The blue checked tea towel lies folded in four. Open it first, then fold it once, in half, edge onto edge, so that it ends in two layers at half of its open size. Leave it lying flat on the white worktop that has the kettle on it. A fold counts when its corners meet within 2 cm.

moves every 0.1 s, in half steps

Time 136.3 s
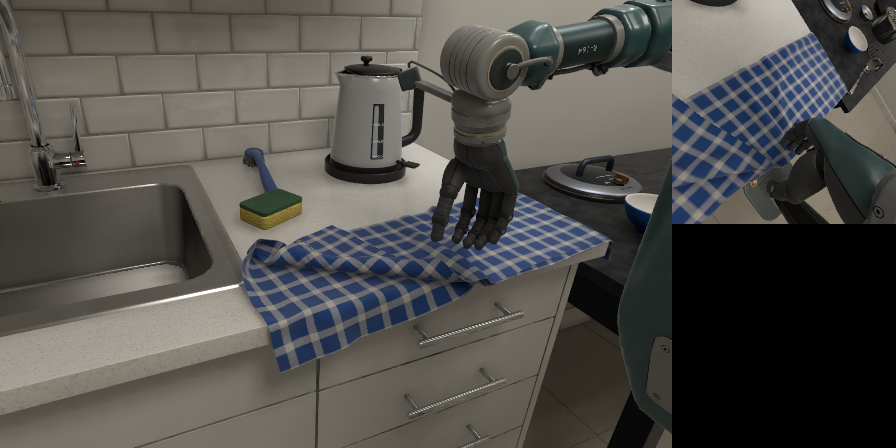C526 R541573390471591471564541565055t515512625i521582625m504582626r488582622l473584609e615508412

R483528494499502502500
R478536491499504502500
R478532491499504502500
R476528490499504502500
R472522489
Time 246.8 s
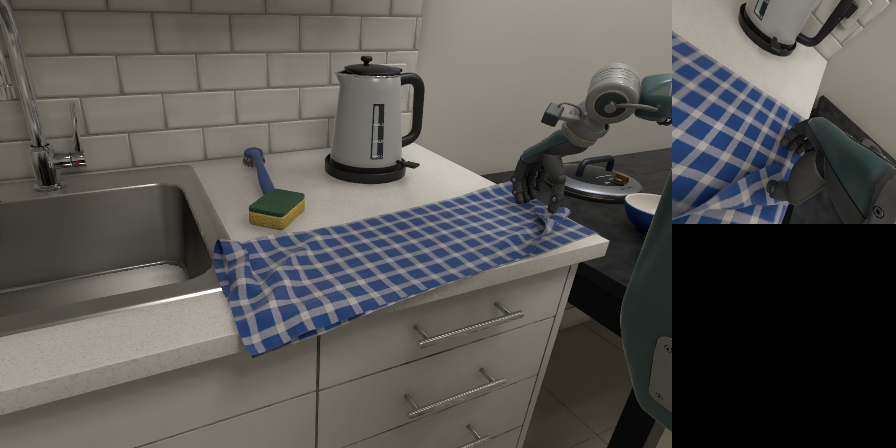C526 R595585450506599488458513590055t515512624i521582625m504582625r488582622l472584609e674528391

R503498493t500506500i500495500m500495500r500495500l500494500
R504500491r500495500l500494500
R503500490t500504500i500495500m500495500r500495500l500494500
R503500490t500504500i500495500m500495500r500495500l500494500
R502500492i500495500m500495500r500495500l500494500
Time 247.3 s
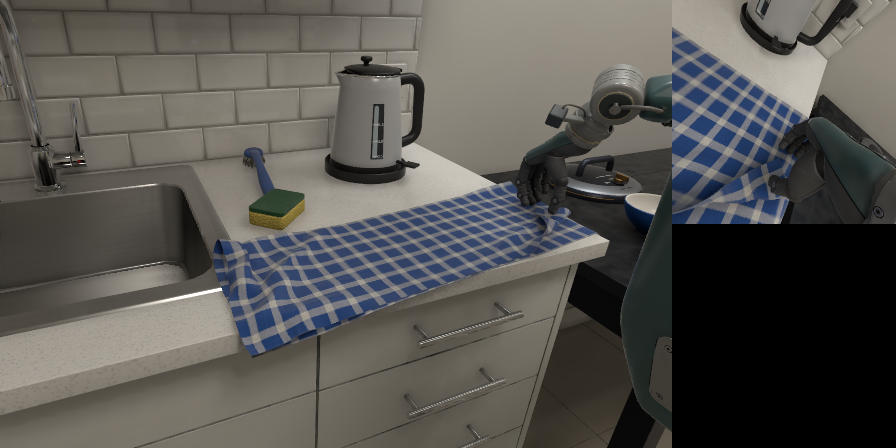C526 R596585448506599488458513590040t515519624i521574625m504574625r488575622l472574609e675528390

R502500492t500504500i500495500m500495500r500495500l500494500
R502500492t500504500i500495500m500495500r500495500l500495500
R502500492t500504500i500495500m500495500r500495500l500495500
R502500492t500504500i500495500m500495500r500495500l500495500
R503498490t500504500i500495500m500495500r500495500l501495500
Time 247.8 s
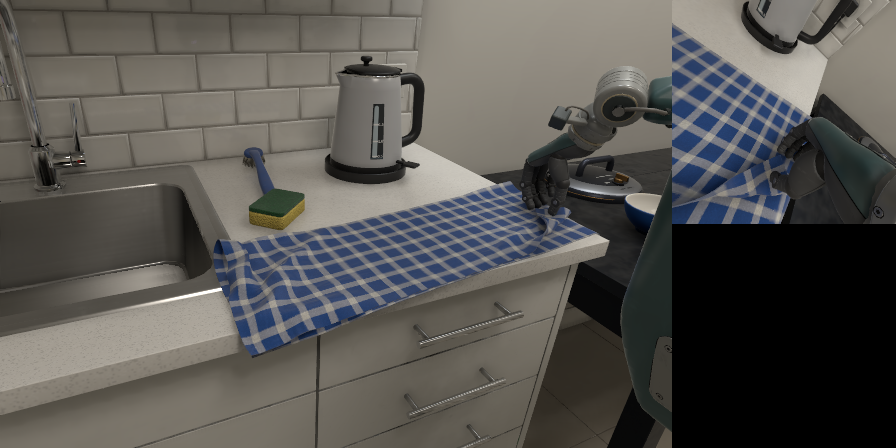C526 R597585447506599488458513590027t515525624i521566625m504567625r488567622l472566609e676528389

R503498490t500504500i500495500m500495500r500495500l501495500
R503498490t500504500i500495500m500495500r500495500l500495500
R502498492t500504500i500495500m500495500r500495500l500496500
R502498492t500505500i500495500m500495500r500495500l500496500
R502498492t499505500i500495500m500495500r500495500l500496500
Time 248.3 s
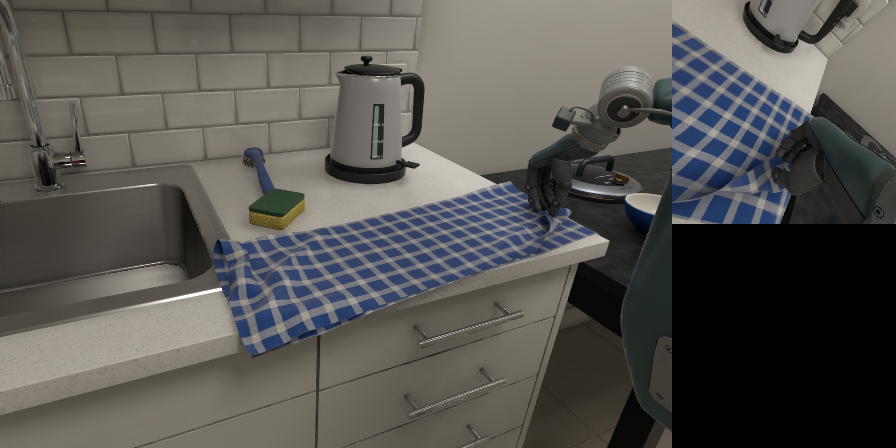C526 R598585445506599488458513590013t516531624i521559625m504559625r488559622l472559609e677528388

R502498492t499505500i500495500m500495500r500495500l500496500
R502498492t500505500i500495500m500495500r500494500l500496500
R502498492t500505500i500494500m500495500r500494500l500495500
R502498492t500505500i500494500m500495500r500494500l500495500
R501498494t500505500i500494499m500495500r500494500l500495500
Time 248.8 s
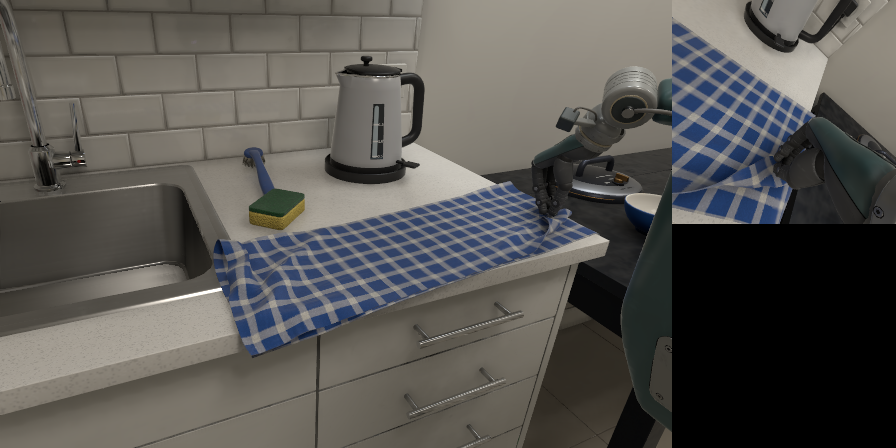C526 R599585444506599488458513590000t515538624i521551626m504551626r487551622l472552609e678528387

Rt500505500i500495499m500495500
Rt500505500i500496499m500496500
Rt500507500
Rt500507499l500499500
Rm500498499
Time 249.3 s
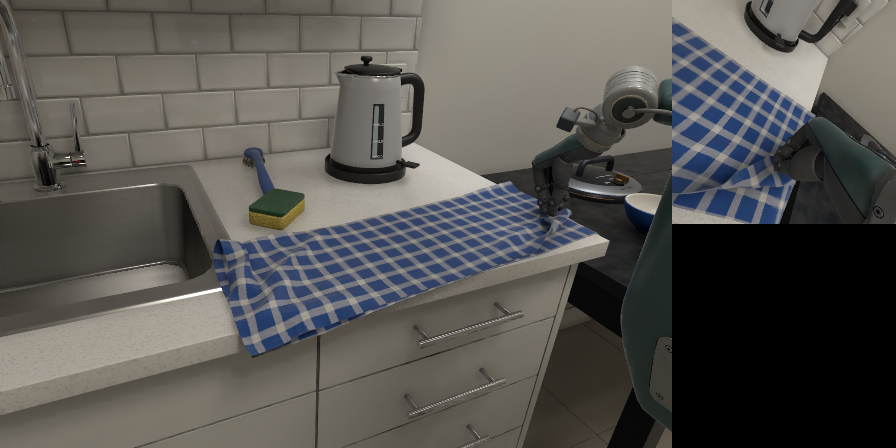C526 R599585444506599488458514590000t515541626i522550626m504548626r488547622l472549609e678528387

Rt501510496i499493497m501496498
Rt502516493i498489496m501495497
Rt502520492i498488495m501494497
Rt502519492
Ri498488495
hold
R500496496
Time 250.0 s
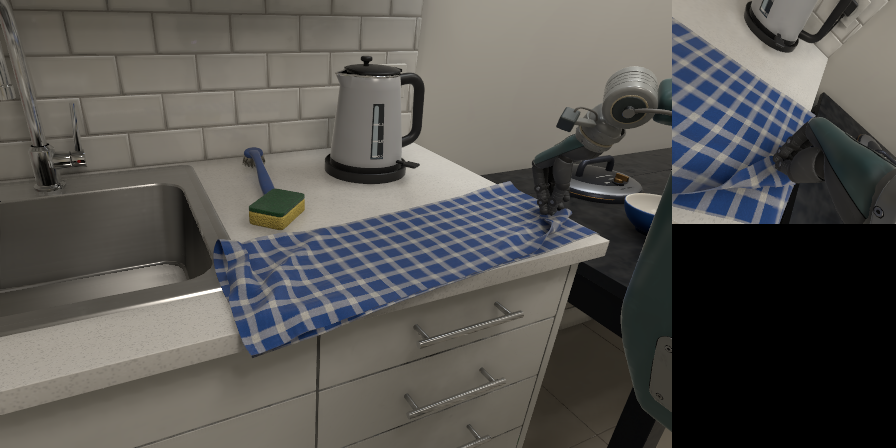C526 R599585444506599488458514590000t515544624i523550626m504547626r488547622l472549609e678528387

R503482493
R508464488
R516458486
R524464483
R529468481
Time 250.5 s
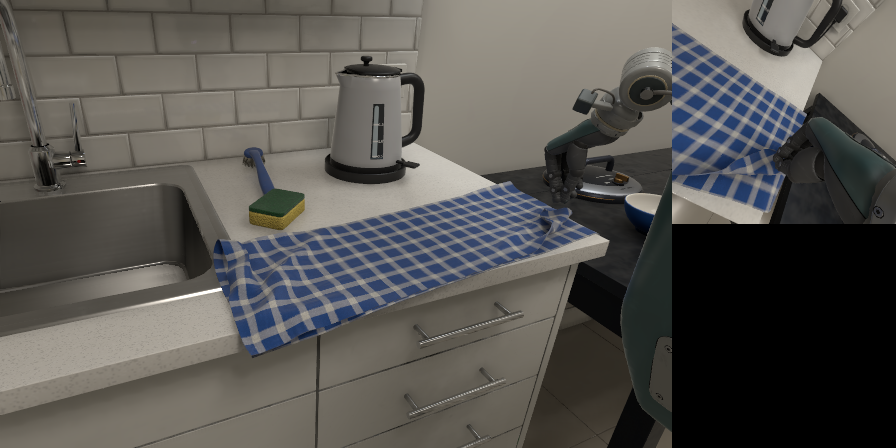C526 R603577441506599488458513590000t515544624i523550626m504547626r488547622l472549609e681527384

R529472481
R518482486t500499500i498501500m500503499r500504500l500504500
hold
Rt501502499i499499499m500502499r500503500
Rt501505499i500497499
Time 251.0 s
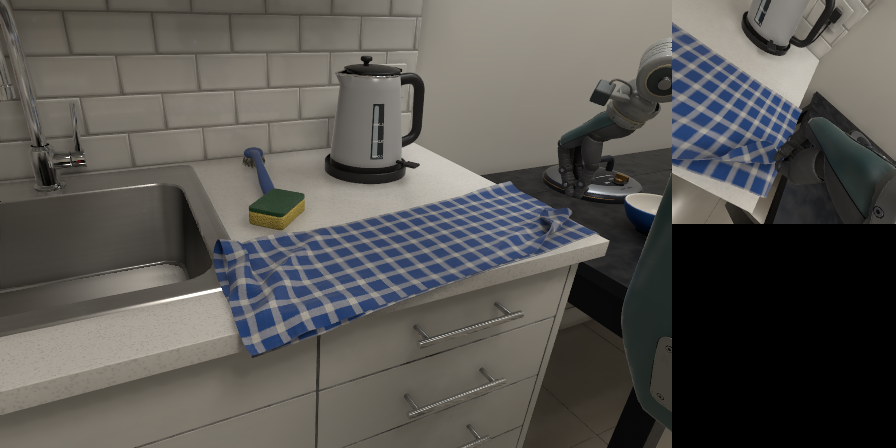C526 R606574439506599488458513590000t514542624i521552626m504550625r488551622l472552609e684526380

Ri500496499m500499500
R500498496t501505499
Rt501503499i499497499
Rt501502499
hold
Rt501503499i500499500
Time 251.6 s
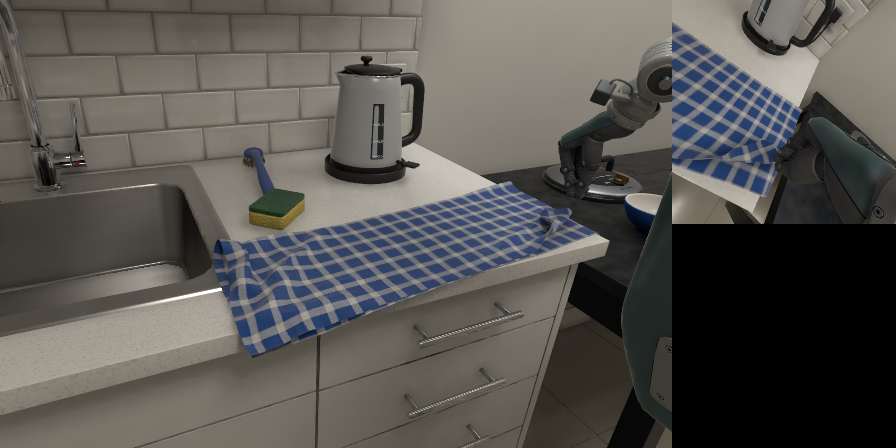C526 R606574439506599488458513590000t514541625i521550626m504550625r488551622l472553609e684526380

hold
hold
hold
R489498504502500501500
R481496511t500498500i500503500m500505501r500505500l499505501
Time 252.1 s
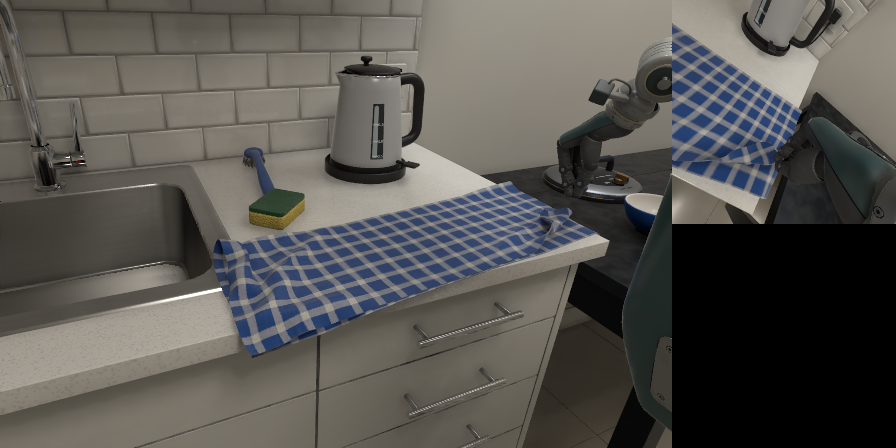C526 R605574440506599489458513590000t514542625i521552626m504550625r488551622l472553609e684526380

R477496515504500500500t500485501i501516501m500513501r500512500l498513502
R477496515504500500500t500474500i501525500m500524502r500522500l499522501
R475496515504500502500t500475500i500521500m500524500r500524500l501523499
R475496515504500502500t501484499i499515499m500517499
R477496515504500502500l502509499
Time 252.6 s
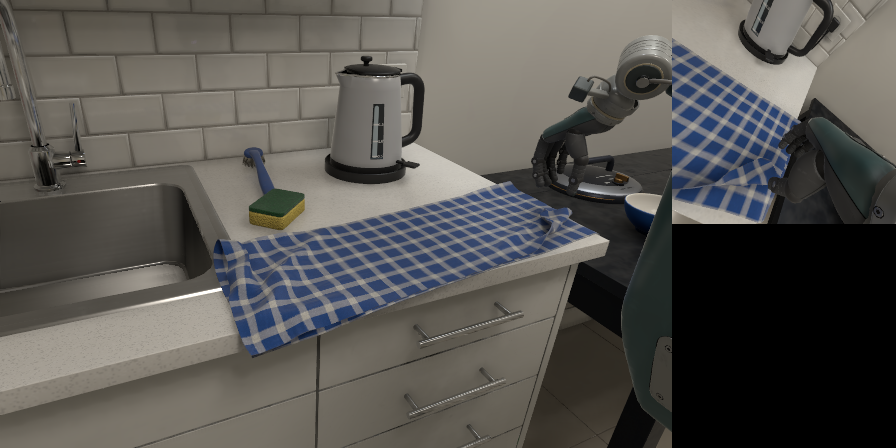C526 R599574445505600491458510590047t515515625i521577626m504577626r487578622l472580609e679526386

R480496513504500502500m500503499
R488498507
hold
hold
hold
R499516497504500502500
